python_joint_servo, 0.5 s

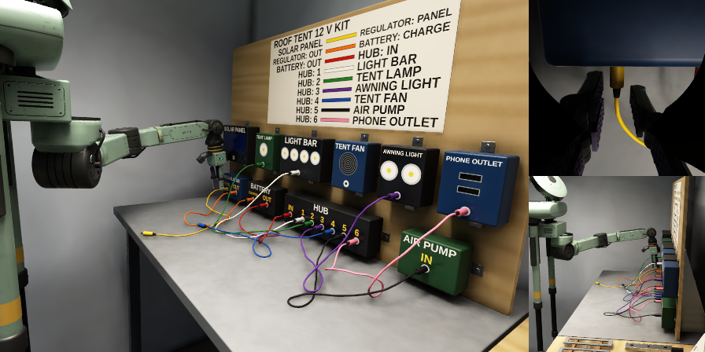R joints -64 94 82 60 -90 -90 5, 804 370 74, 15 -1 -99, -1 -100 0, 24. Torso joints 618. Base. Camera 161 -839 350, 58 80 -16, 81 -58 5
arm.servo_j([-1.121, 1.635, 1.435, 1.039, -1.575, -1.568, 0.087])
arm.gripper.move(0.024)
torso.move(0.618)
base.move(0.000, 0.000, 0.000)

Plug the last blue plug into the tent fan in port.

arm.servo_j([-1.441, 1.675, 1.404, 1.528, -1.613, -1.600, -0.379])
arm.gripper.move(0.054)
torso.move(0.616)
